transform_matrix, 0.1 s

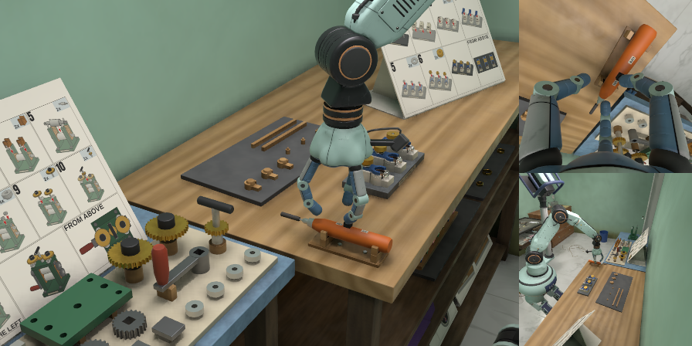R 353 319 68, 0 1 -100, 1 100 1, 49, tips 0 -34 146, 26 16 145, -29 17 146. Base. Camera -14 1125 584, 48 -75 -46, -85 -53 -2
matrix: -1.000 0.011 0.001 0.353 0.011 1.000 0.009 0.319 -0.001 0.009 -1.000 0.068; gripper: 0.049; thumb: 0.000 -0.034 0.146; index: 0.026 0.016 0.145; middle: -0.029 0.017 0.146
base: 0.000 0.000 0.000

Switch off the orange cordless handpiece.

matrix: -1.000 0.011 0.007 0.346 0.011 1.000 0.003 0.318 -0.007 0.003 -1.000 0.063; gripper: 0.053; index: 0.030 0.018 0.147
